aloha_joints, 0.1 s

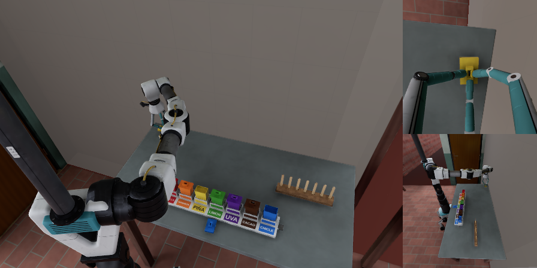R joints 83 16 -86 34 -101 78 -111, 766 -154 40, 12 -5 -99, 63 -77 12, 11, tips 0 -13 198, 10 6 198, -9 5 198. Torso joints 385. Base. Camera -440 -394 1131, 71 2 -70, -5 -99 -8
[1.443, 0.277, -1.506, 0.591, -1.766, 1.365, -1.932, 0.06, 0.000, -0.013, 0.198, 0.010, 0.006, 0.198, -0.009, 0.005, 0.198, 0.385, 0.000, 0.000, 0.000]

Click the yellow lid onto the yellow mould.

[1.518, 0.330, -1.501, 0.720, -1.751, 1.454, -1.866, 0.00, 0.000, -0.005, 0.195, -0.001, 0.000, 0.193, 0.001, -0.001, 0.193, 0.385, 0.000, 0.000, 0.000]
